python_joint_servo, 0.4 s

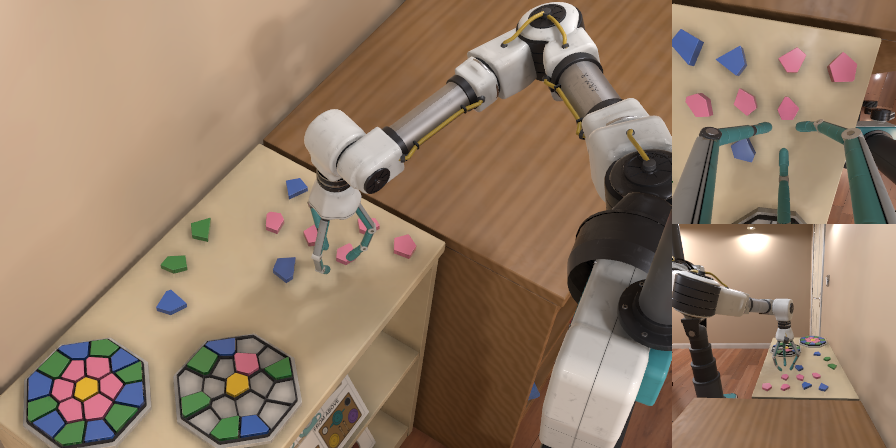R joints 76 59 -95 120 73 -78 -86, 492 -254 40, 0 0 -100, -86 51 0, 42, tips 0 -27 199, 24 14 199, -24 14 199. Torso joints 354. Base. Camera 54 676 1418, 26 -57 -78, -90 -43 1
arm.servo_j([1.327, 1.031, -1.664, 2.096, 1.269, -1.358, -1.500])
arm.gripper.move(0.042)
arm.move_thumb(0.000, -0.027, 0.199)
arm.move_index(0.024, 0.014, 0.199)
arm.move_middle(-0.024, 0.014, 0.199)
torso.move(0.354)
base.move(0.000, 0.000, 0.000)

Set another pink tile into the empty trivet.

arm.servo_j([1.309, 1.097, -1.672, 2.094, 1.257, -1.333, -1.626])
arm.move_index(0.023, 0.014, 0.199)
